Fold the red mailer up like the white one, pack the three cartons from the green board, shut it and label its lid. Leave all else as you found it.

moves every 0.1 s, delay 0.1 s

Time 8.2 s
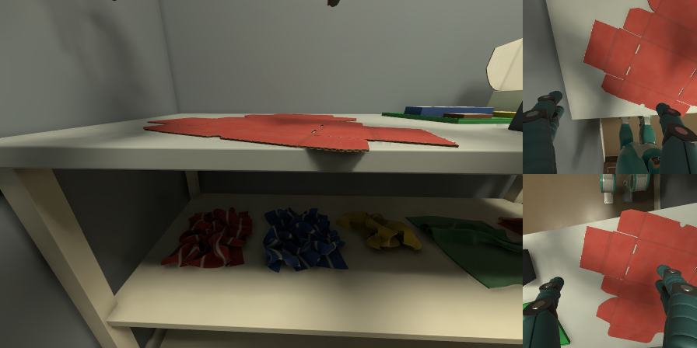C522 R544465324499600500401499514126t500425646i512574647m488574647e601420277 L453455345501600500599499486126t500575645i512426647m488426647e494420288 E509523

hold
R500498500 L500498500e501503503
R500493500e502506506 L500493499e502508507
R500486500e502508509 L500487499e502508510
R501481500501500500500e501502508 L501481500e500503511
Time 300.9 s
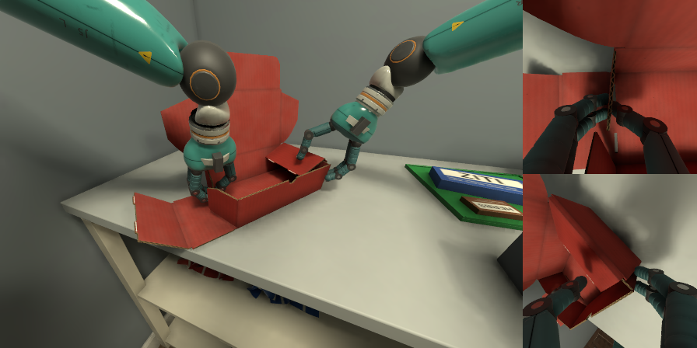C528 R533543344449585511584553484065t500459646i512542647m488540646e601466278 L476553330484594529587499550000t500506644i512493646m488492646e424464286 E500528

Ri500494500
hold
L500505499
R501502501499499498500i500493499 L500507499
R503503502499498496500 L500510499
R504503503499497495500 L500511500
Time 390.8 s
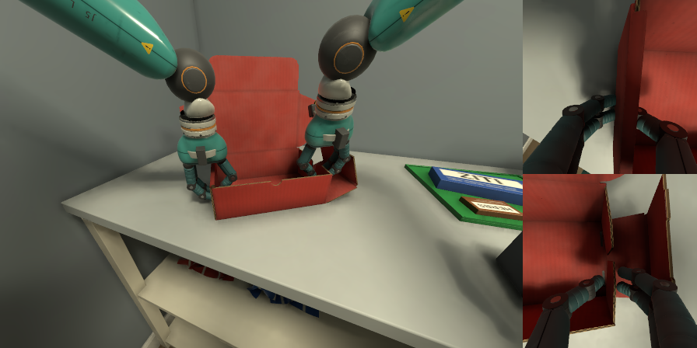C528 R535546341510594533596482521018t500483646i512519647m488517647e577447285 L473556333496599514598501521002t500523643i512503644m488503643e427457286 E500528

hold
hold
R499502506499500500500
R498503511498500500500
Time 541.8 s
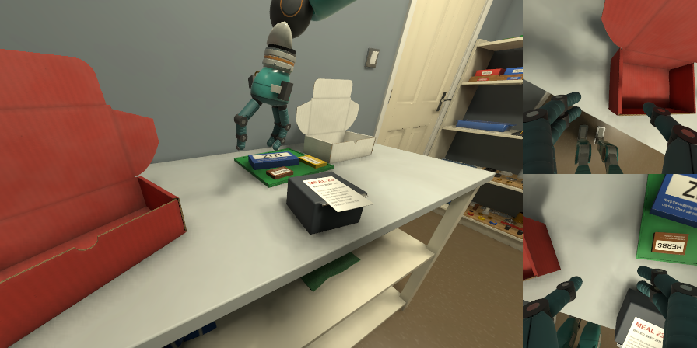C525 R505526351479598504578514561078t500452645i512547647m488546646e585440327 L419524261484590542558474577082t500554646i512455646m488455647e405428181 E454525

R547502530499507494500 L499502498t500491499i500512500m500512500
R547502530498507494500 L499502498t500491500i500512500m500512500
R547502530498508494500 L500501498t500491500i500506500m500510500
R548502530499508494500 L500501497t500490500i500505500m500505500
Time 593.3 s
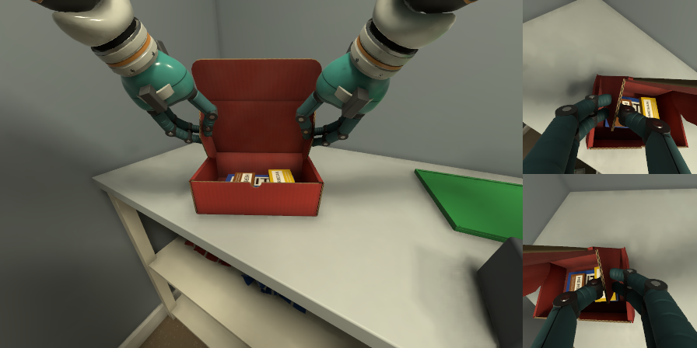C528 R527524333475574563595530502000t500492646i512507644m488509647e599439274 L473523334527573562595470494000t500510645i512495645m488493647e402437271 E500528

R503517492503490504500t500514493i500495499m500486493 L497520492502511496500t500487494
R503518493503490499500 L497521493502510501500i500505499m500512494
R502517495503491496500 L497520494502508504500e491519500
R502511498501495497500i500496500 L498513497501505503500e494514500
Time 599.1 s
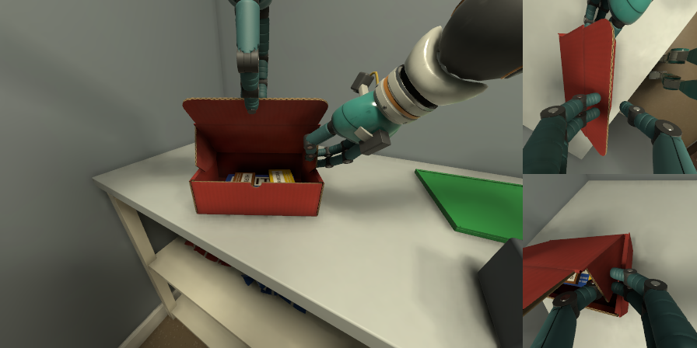C528 R528532329466571562594528519000t500492646i512508646m488508647e605447273 L499504313500599514497514401026t500522646i512479647m488479646e436422275 E500528

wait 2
Rt500508496i500499500m500493497
R500501500t500499500i500499500m500499500
Rt500498500i500502500m500501500
R499501500500501500500t500498500i500503500m500503500
Rt500497500i500505500m500504500
R499500498t500492499i500509500m500508499
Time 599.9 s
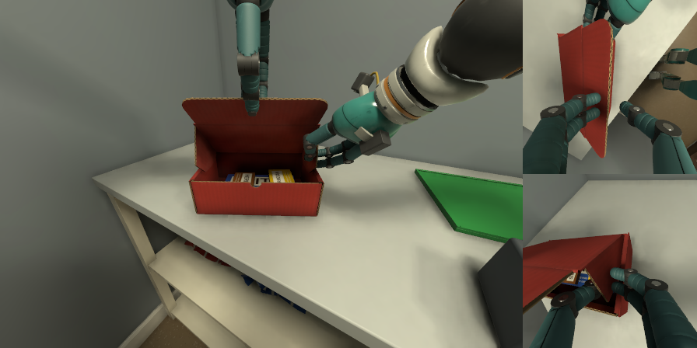C528 R528533329467571562594528518004t500489646i512510646m488511647e605447273 L499504313500599514497514401026t500522646i512479647m488479646e435422275 E500528

R501497493t500488499i500513500m500513499
R503494487i500509501m500513499
R505491483t500494500i500505501m500506500
R506491483t500498500
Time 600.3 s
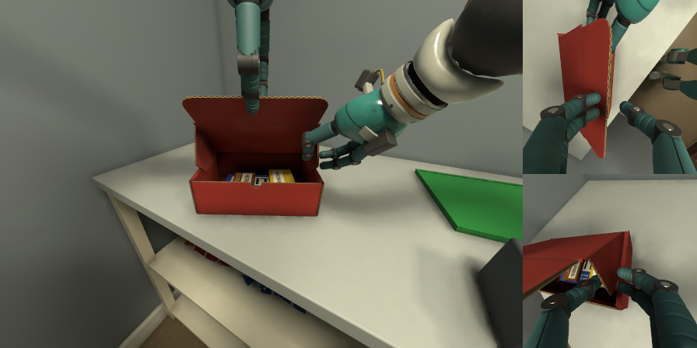C528 R529531325467571562594528518026t500478646i512521646m488523646e608446271 L499504313500599514497514401026t500522646i512479647m488479646e435422275 E500528

R509493484m500498500
R514494486
R524497491e524501478
R532499497e528503473
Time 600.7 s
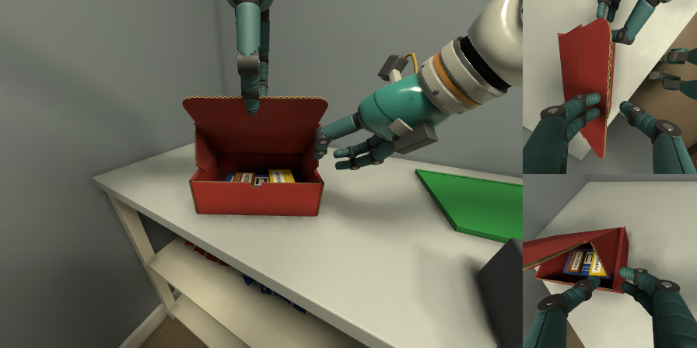C528 R534528318467571562594528518027t500478646i512521647m488522646e616445264 L499504313500599514497514401026t500522646i512479647m488479646e435422275 E500528

R536500501499501501500e526501472
R534501506497501500500e522500475
R524498517493501500500
R514496527489501500500
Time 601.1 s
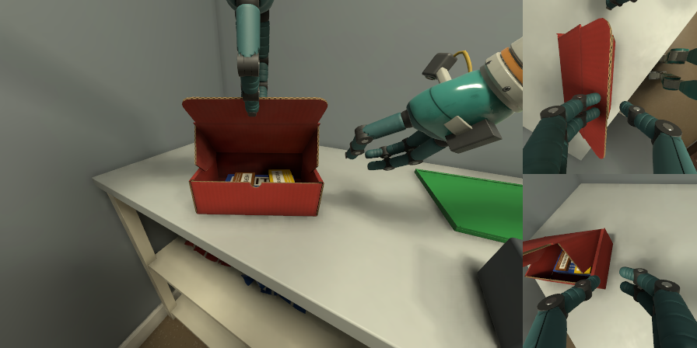C528 R548528320467573560594529516027t500478646i512521647m488522646e623444255 L499504313500599514497514401026t500522646i512479647m488479646e435422275 E500528

R507496531488501500500
R504495529489501500500
R504495525491502500500e476482515
R503495524492502500500e486497512
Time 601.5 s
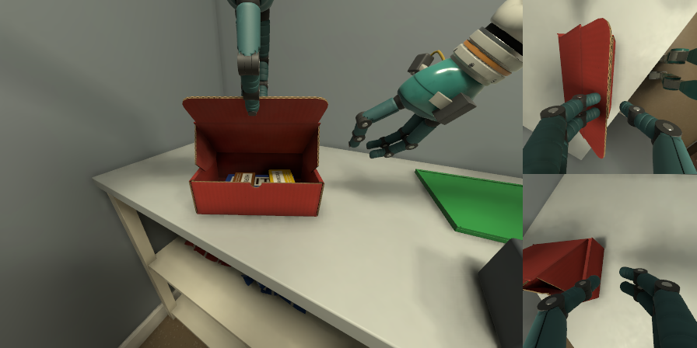C528 R552526332468581548594532509027t500478646i512521647m488522646e613434261 L499504313500599514497514401026t500522646i512479647m488479646e435422275 E500528

R503497525491502500500e493512513
R502497533488502500500e492524519
R499499541485502501500
R487504541488501501500
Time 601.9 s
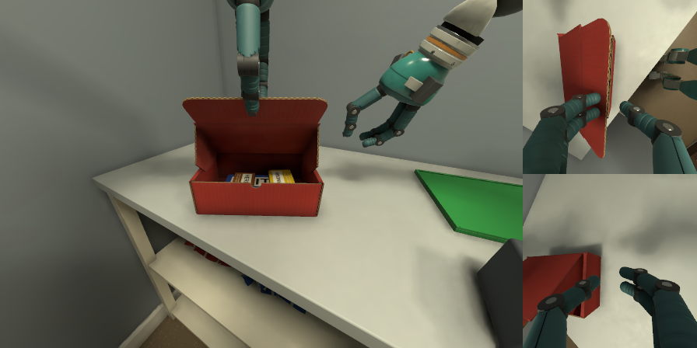C528 R552524345469588535594533501027t500478646i512521647m488522646e607443270 L499504313500599514497514401027t500522646i512479647m488478646e435422275 E500528

R476511537493501501500
R469517532497501500500
R466520529
R464519524 Li500500499
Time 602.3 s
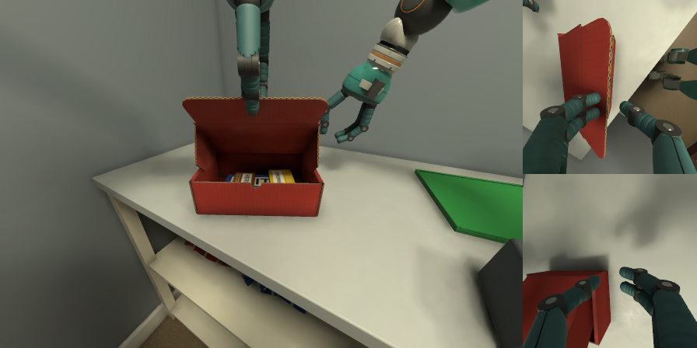C528 R541530360468591526594534497027t500478646i512521647m488522646e590454282 L499504313500599514497514401027t500522646i512479647m488478646e435422275 E500528

R463518520
R461516513
R462514506
R462511503 Li500500501
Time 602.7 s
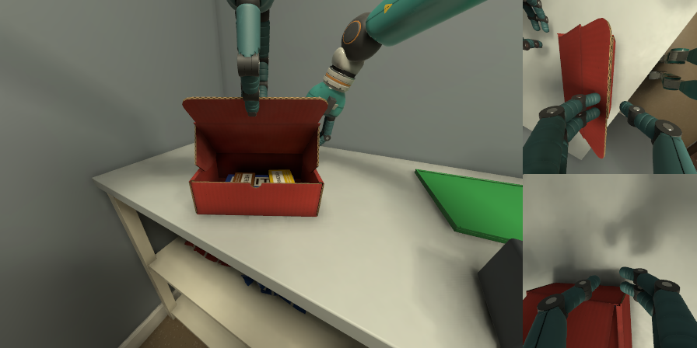C528 R524537367468591526594534497027t500478646i512521647m488522646e574463288 L499504313500599514497514401027t500522646i512479646m488478646e436422275 E500528

R462511501
R461511499
R462511499
R468510498
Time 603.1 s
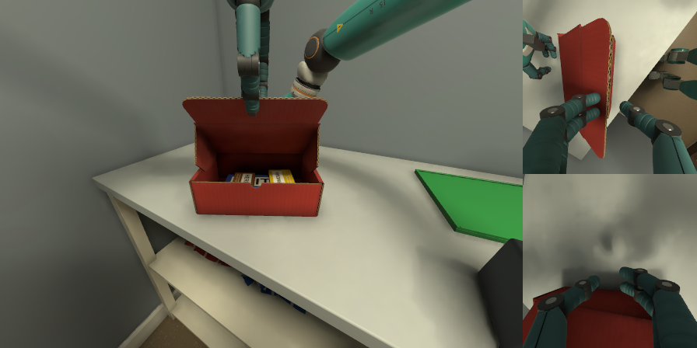C528 R507542367468591527594534497027t500478646i512521647m488522646e560468289 L499504313500599514497514401027t500522646i512479647m488478646e435422275 E500528

R475508495
R485504493
R492502491
R498500493e504491501
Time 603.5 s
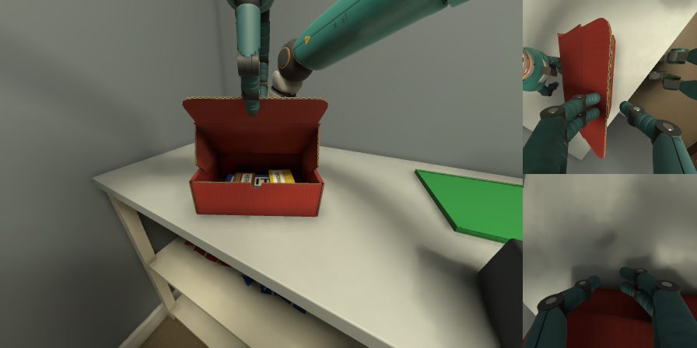C528 R498545365468591527594534497027t500478646i512521647m488522646e556469289 L499504313500599514497514401027t500522646i512479647m488478646e436422275 E500528

Re501494500
Rm500499501
hold
R500501500
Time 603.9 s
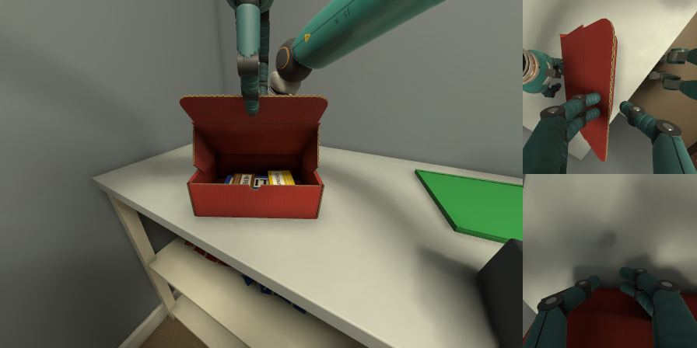C528 R498545363468591527594534497027t500478646i512521647m488522647e557467289 L499504313500599514497514401027t500522646i512479647m488478646e435422275 E500528

hold
L500504497
L500512492502500500500
L499519487504500500500
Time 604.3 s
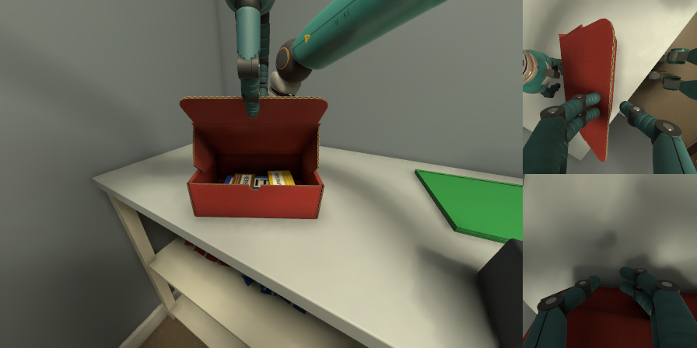C528 R498545363468591527594534497027t500478646i512521647m488521647e556467289 L499507312500599515497515401027t500522646i512479647m488478646e435422275 E500528

Rm500499499 L499522485504500500500i500501499
L499522486503500500500
L499523487503500499500
L499524488504500500500
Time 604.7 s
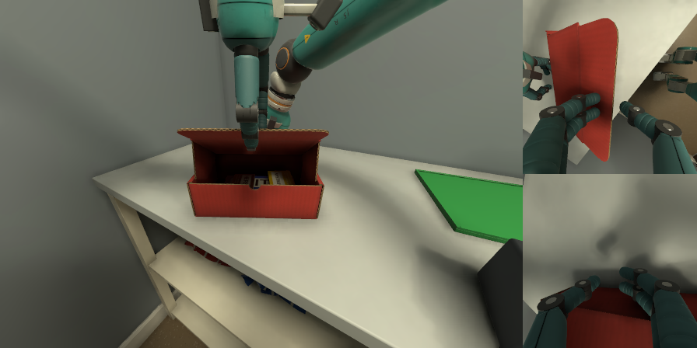C528 R498545363468591527594534497026t500478646i512521647m488520646e556467289 L499516306501598521497521402027t500522646i512479646m488478646e436422275 E500528

L500525490504500500500e512501502
L500524492504500500500m500501500
L500523493504500500500
L499522495504500500500i500500501
